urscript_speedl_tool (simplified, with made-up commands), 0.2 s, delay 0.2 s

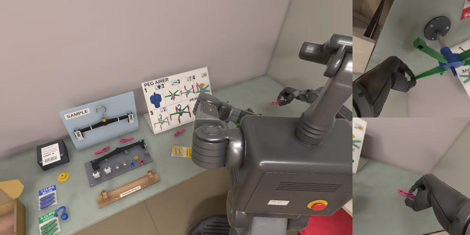R 585 726 915, -26 94 24, -9 -27 96, 8, tips 16 30 124, 16 62 126, 7 44 67, -10 42 59, -22 41 54. L 405 752 857, -19 -6 98, -31 -94 -11, 0, tips 14 -36 124, 16 -56 125, 7 -45 63, -10 -43 56, -22 -42 51. Base. Camera 1709, 1 68 73, 100 -1 0

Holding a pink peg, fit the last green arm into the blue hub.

right: speedl(in_tool([0.000, 0.000, 0.000, 0.00, 0.00, 0.00]), a=5)
right: rq_move(255)
right: set_thumb([0.000, 0.000, 0.000])
right: set_index([0.000, 0.000, 0.000])
right: set_middle([0.000, 0.000, 0.000])
right: set_ring([0.000, 0.000, 0.000])
right: set_little([0.000, 0.000, 0.000])
left: speedl(in_tool([0.006, -0.024, -0.001, 0.01, 0.00, 0.05]), a=5)
left: rq_move(255)
left: set_thumb([0.000, 0.000, 0.000])
left: set_index([0.000, 0.000, 0.000])
left: set_middle([0.000, 0.000, 0.000])
left: set_ring([0.000, 0.000, 0.000])
left: set_little([0.000, 0.000, 0.000])
set_base([0.000, 0.000, 0.00])
